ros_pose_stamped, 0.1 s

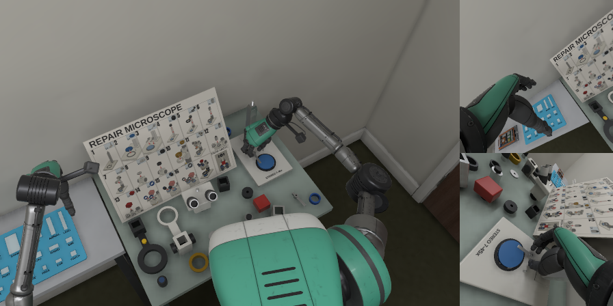R 582 -283 44, 14 0 -99, 1 100 0, 19, tips 15 30 125, 24 64 126, 6 64 125, -10 40 66, -21 39 59. L 540 296 341, 0 0 -100, -100 0 0, 96, tips 15 12 123, 21 -106 124, 4 -106 125, -13 -107 122, -28 -104 102. Base. Camera -44 184 1229, 47 -27 -84, -48 -88 2
right_pose: {position: {x: 0.5821, y: -0.2834, z: 0.0438}, orientation: {x: 0.004, y: 0.998, z: 0.000, w: 0.069}}
right_gripper: {position: 0.0192}
right_thumb: {thumb_x: 0.0150, thumb_y: 0.0298, thumb_z: 0.1248}
right_index: {index_x: 0.0237, index_y: 0.0643, index_z: 0.1257}
right_middle: {middle_x: 0.0064, middle_y: 0.0636, middle_z: 0.1253}
right_ring: {ring_x: -0.0097, ring_y: 0.0403, ring_z: 0.0658}
right_little: {little_x: -0.0215, little_y: 0.0390, little_z: 0.0592}
left_pose: {position: {x: 0.5404, y: 0.2959, z: 0.3408}, orientation: {x: 0.707, y: -0.707, z: 0.000, w: 0.001}}
left_gripper: {position: 0.0960}
left_thumb: {thumb_x: 0.0151, thumb_y: 0.0120, thumb_z: 0.1231}
left_index: {index_x: 0.0211, index_y: -0.1057, index_z: 0.1242}
left_middle: {middle_x: 0.0040, middle_y: -0.1062, middle_z: 0.1253}
left_ring: {ring_x: -0.0125, ring_y: -0.1069, ring_z: 0.1215}
left_little: {little_x: -0.0281, little_y: -0.1044, little_z: 0.1022}
base: {forward: 0.0000, left: 0.0000, turn_left: 0.000}

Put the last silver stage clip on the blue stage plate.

right_pose: {position: {x: 0.5666, y: -0.2862, z: 0.0584}, orientation: {x: -0.004, y: 0.997, z: -0.001, w: 0.073}}
right_gripper: {position: 0.0201}
right_thumb: {thumb_x: 0.0150, thumb_y: 0.0288, thumb_z: 0.1248}
right_index: {index_x: 0.0237, index_y: 0.0637, index_z: 0.1258}
right_middle: {middle_x: 0.0065, middle_y: 0.0646, middle_z: 0.1253}
right_ring: {ring_x: -0.0097, ring_y: 0.0403, ring_z: 0.0657}
right_little: {little_x: -0.0212, little_y: 0.0391, little_z: 0.0592}
left_pose: {position: {x: 0.5402, y: 0.2959, z: 0.3409}, orientation: {x: 0.707, y: -0.707, z: 0.000, w: 0.000}}
